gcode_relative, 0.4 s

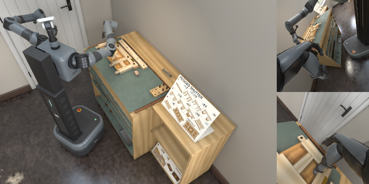R 676 37 924, -1 -1 -100, 16 99 -1, 93, tips 16 -9 123, 28 98 126, 6 103 125, -13 40 67. L 373 452 1002, 0 0 -100, -17 99 0, 20, tips 17 -21 107, 26 -72 109, 6 -44 75, -13 -40 67. Base. Camera -741 -1235 2294, 55 35 -76, 53 -85 0

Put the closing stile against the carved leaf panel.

T1 G91 G1 X-0.4 Y-0.9 Z-0.1 A0.0 B0.0 C0.0 S93.5
T2 G91 G1 X0.0 Y0.0 Z0.0 A0.0 B0.0 C0.0 S20.1
M100 (base) 2.1 0.0 -4.0
